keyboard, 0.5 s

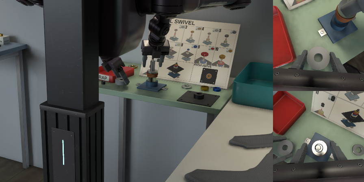R 80 454 1730, -8 86 51, 99 0 15, 60. L -46 523 1722, 45 85 27, 50 0 -86, 58. Base. Camera 560, 1 32 95, 100 -3 0

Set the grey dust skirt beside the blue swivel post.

R> w1 L> f14 z22
